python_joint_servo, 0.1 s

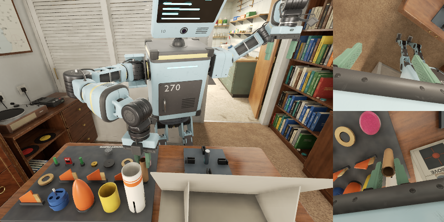R joints 107 47 -101 96 -88 82 -108, 495 -271 108, 1 0 -100, 41 91 0, 25. L joints 3 118 42 106 -52 109 -145, 316 392 421, 0 0 -100, 0 -100 0, 110. Torso joints 500. Base. Camera 910 -275 521, -87 20 -45, 23 97 -2
right.servo_j([1.861, 0.824, -1.761, 1.670, -1.536, 1.432, -1.881])
right.gripper.move(0.025)
left.servo_j([0.052, 2.064, 0.735, 1.843, -0.916, 1.901, -2.531])
left.gripper.move(0.110)
torso.move(0.500)
base.move(0.000, 0.000, 0.000)

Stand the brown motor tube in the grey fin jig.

right.servo_j([1.880, 0.826, -1.749, 1.672, -1.519, 1.458, -1.882])
right.gripper.move(0.017)
